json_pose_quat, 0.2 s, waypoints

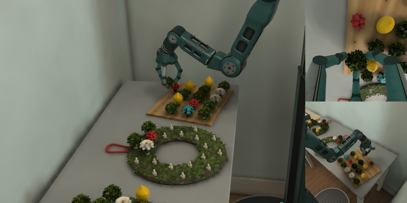R 482 -194 960, 0 0 -100, -75 66 0, 50, tips 0 -32 152, 29 17 152, -29 17 152. Base. Camera 331 1445 1695, 12 -88 -45, -99 -10 -7
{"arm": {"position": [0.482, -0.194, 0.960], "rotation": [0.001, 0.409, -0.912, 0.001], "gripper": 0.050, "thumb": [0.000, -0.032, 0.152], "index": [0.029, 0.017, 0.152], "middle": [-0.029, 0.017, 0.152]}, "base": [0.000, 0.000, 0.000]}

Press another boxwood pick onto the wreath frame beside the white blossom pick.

{"arm": {"position": [0.482, -0.104, 0.980], "rotation": [0.001, 0.438, -0.899, -0.002], "gripper": 0.035, "thumb": [0.000, -0.008, 0.141], "index": [-0.002, -0.002, 0.134], "middle": [0.003, -0.002, 0.134]}}
